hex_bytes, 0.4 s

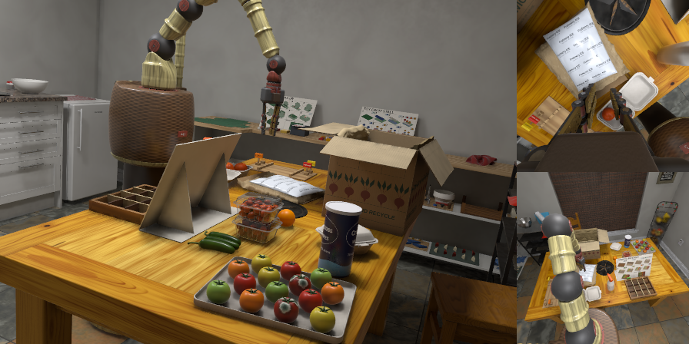R 71 265 1999, -1 100 -1, -92 -1 -40, 30. Base. Camera 1302, 2 22 97, 99 -11 0

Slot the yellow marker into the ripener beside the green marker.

5953F693B808809602C5B800800800
